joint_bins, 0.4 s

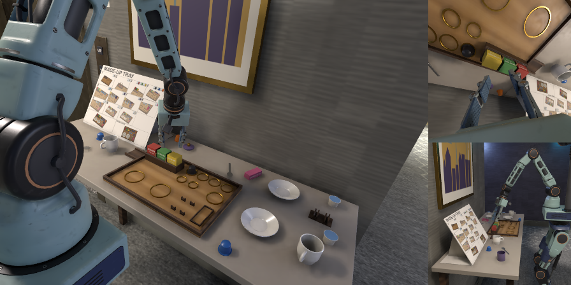R joints -15 28 -4 122 60 17 -87, 514 163 110, 31 29 -91, -69 72 0, 51. Torso joints 410. Base. Camera -70 -339 521, 77 43 -46, 53 -84 10

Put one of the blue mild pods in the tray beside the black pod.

68 138 108 111 112 125 183 94 128 128 128 128
